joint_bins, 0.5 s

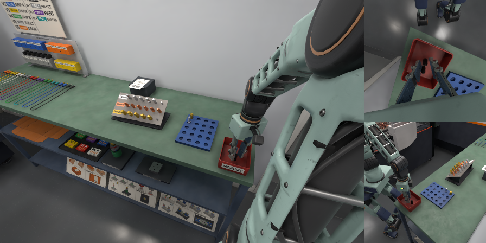R joints 34 9 11 125 -1 46 -30, 367 -143 45, 1 1 -100, -15 99 1, 27. Torso joints 297. Base. Camera 3 123 561, 74 -11 -66, -15 -99 0

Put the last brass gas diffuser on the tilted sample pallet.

110 133 136 82 126 169 154 49 128 128 128 128
